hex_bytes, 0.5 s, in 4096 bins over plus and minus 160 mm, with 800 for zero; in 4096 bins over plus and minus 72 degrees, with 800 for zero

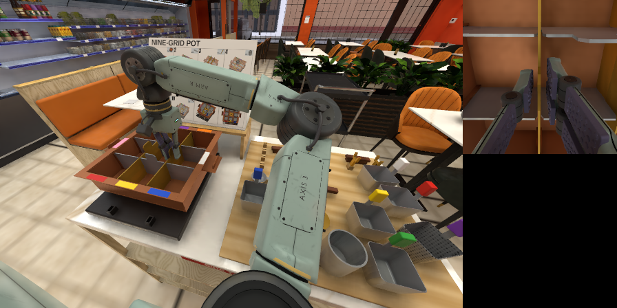R -186 319 376, 0 100 -1, -97 0 25, 14. Base. Camera 1343, 0 65 76, 100 0 0

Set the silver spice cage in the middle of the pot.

8317BA5F27FF80282BE21800800800
